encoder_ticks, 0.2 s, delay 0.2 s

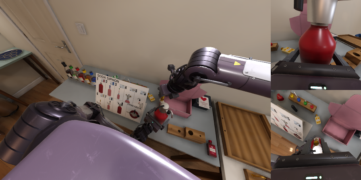R joints 108 18 -99 108 -68 1 -42, 457 44 305, 25 22 -94, 68 -73 0, 33. L joints 23 29 -101 97 71 -20 -150, 435 9 108, 94 -30 -17, -30 -95 0, 110. Torso joints 842. Base. Camera 121 38 726, 53 31 -79, 49 -87 0
3278,2258,918,3275,1272,2055,1569,33,2310,2383,898,3149,2851,1817,343,110,842,0,0,2048

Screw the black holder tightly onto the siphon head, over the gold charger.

3293,2261,933,3274,1258,2075,1570,33,2310,2383,897,3149,2851,1817,342,110,842,0,0,2048
